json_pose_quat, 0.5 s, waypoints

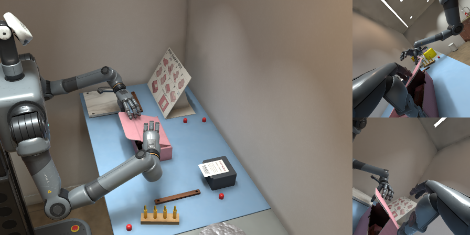R 520 -122 1043, 26 79 -55, 19 51 84, 87, tips 17 -4 124, 28 97 125, 6 100 125, -17 98 121. L 493 122 983, 12 -54 -83, -17 82 -55, 94, tips 17 9 123, 29 -102 125, 6 -102 124, -17 -101 121. Base. Camera 173 -1274 2059, 30 74 -60, 94 -35 4
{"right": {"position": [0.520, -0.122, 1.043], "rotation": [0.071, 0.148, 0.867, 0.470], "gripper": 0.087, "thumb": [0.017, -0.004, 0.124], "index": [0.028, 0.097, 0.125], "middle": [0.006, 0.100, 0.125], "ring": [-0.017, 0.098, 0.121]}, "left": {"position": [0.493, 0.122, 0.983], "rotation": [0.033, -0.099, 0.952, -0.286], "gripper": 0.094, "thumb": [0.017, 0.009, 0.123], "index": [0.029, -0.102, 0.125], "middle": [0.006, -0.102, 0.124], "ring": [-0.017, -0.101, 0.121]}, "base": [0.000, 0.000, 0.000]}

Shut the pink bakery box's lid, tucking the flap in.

{"right": {"position": [0.516, -0.126, 1.058], "rotation": [0.069, 0.300, 0.801, 0.514], "gripper": 0.056, "thumb": [0.017, 0.012, 0.124], "index": [0.027, 0.082, 0.125], "middle": [0.006, 0.083, 0.125], "ring": [-0.016, 0.081, 0.121]}, "left": {"position": [0.479, 0.124, 0.941], "rotation": [0.024, -0.102, 0.971, -0.215], "gripper": 0.093, "thumb": [0.016, 0.008, 0.123], "index": [0.029, -0.100, 0.125]}}
